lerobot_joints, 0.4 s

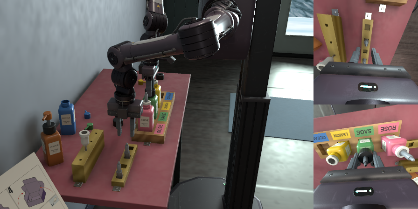R joints 121 -12 -125 110 -42 16 -144, 323 71 152, 0 1 -100, 13 99 1, 42. L joints 108 75 -127 114 -70 -4 32, 386 357 123, 1 0 -100, -100 10 -1, 34. Torso joints 770. Base. Camera 227 1405 762, 5 -89 -45, -100 -6 1
{"right_j1.pos": 121.3, "right_j2.pos": -11.5, "right_j3.pos": -124.8, "right_j4.pos": 110.0, "right_j5.pos": -41.7, "right_j6.pos": 16.0, "right_j7.pos": -143.6, "right_grip.pos": 38, "left_j1.pos": 107.5, "left_j2.pos": 74.8, "left_j3.pos": -126.7, "left_j4.pos": 114.3, "left_j5.pos": -69.7, "left_j6.pos": -4.2, "left_j7.pos": 31.6, "left_grip.pos": 31, "t1.pos": 769.6, "forward.pos": 0.0, "left.pos": 0.0, "turn_left.pos": 0.0}

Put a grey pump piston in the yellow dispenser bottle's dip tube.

{"right_j1.pos": 114.7, "right_j2.pos": -8.0, "right_j3.pos": -120.1, "right_j4.pos": 108.9, "right_j5.pos": -50.8, "right_j6.pos": 12.7, "right_j7.pos": -105.6, "right_grip.pos": 30, "left_j1.pos": 107.5, "left_j2.pos": 74.8, "left_j3.pos": -126.7, "left_j4.pos": 114.3, "left_j5.pos": -69.7, "left_j6.pos": -4.2, "left_j7.pos": 31.6, "left_grip.pos": 31, "t1.pos": 769.5, "forward.pos": 0.0, "left.pos": 0.1, "turn_left.pos": 0.0}
